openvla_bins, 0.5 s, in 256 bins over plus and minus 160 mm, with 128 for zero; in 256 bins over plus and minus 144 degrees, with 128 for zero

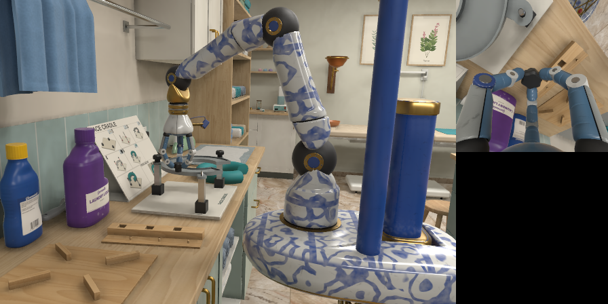R -150 33 1133, -3 98 20, 1 20 -98, 27, tips 0 -22 146, 18 11 146, -18 11 146. Base. Camera 452, 2 -98 -20

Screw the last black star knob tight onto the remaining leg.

174 122 168 129 109 124 21 128 128 128 128 128 128 128 128 128 128 128 128
